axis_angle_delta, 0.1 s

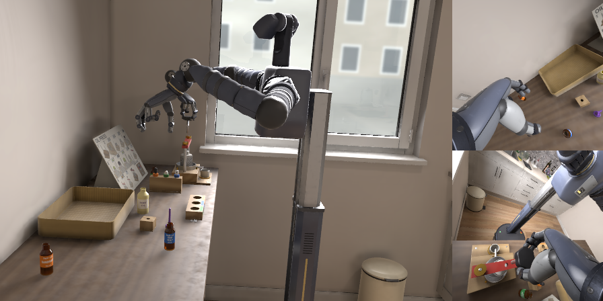R 440 -459 327, 0 0 -100, -80 60 0, 44, tips 15 16 124, 24 75 125, 6 75 125, -10 43 56, -22 42 51. L 490 371 413, 0 0 -100, -100 0 0, 73, tips 15 -3 125, 24 -91 126, 7 -91 125, -10 -40 66, -22 -39 59. Base. Camera 298 1838 682, -3 -98 -22, -100 1 6

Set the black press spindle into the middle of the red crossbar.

right position: 0.0 0.0 -0.6; gripper: 2.9; thumb: 0.1 2.1 -0.4; index: -0.1 -1.1 -0.2; middle: 0.0 -1.2 -0.3; ring: 0.0 0.0 0.0; little: 0.1 -0.1 0.1
left position: 0.0 0.0 0.0; gripper: 7.3; thumb: 0.0 0.1 0.0; index: 0.0 0.0 0.0; middle: 0.0 0.0 0.0; ring: 0.0 0.0 0.0; little: 0.0 0.0 0.0
base: 0.0 0.0 0.0
